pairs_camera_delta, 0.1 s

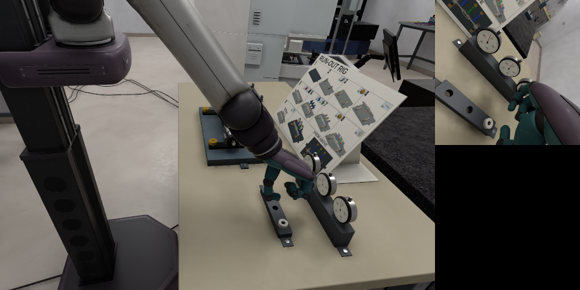R 148 122 535, 0 95 31, 99 -4 13, 14, tips 17 26 106, 17 67 108, 6 43 74, -10 40 66, -22 39 60. Base. Camera 1331, 4 -84 -55

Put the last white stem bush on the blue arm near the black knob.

position x=+3 y=+35 z=+7 rotation rx=+0.0 ry=-0.1 rz=+0.1 thumb thumb_x=+0 thumb_y=+0 thumb_z=+0 index index_x=+0 index_y=+0 index_z=-1 middle middle_x=+0 middle_y=+0 middle_z=-1 ring ring_x=+0 ring_y=+0 ring_z=+0 little little_x=+0 little_y=+0 little_z=+0
